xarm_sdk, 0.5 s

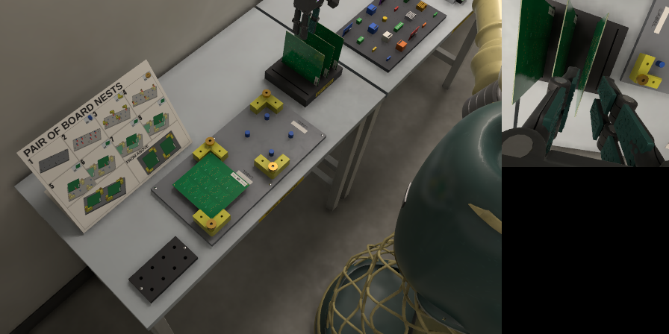R 618 -469 205, 2 7 -100, 35 94 7, 26. Base. Camera 323 640 1317, 20 -46 -86, -92 -39 0
arm.set_servo_cartesian([617.9, -469.0, 205.2, 175.8, -0.1, 159.7])
arm.set_gripper_position(197)
base.move(0.0, 0.0, 0.0)

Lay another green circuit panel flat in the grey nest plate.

arm.set_servo_cartesian([619.1, -467.8, 201.5, 175.9, -0.1, 159.8])
base.move(0.1, 0.0, 0.0)
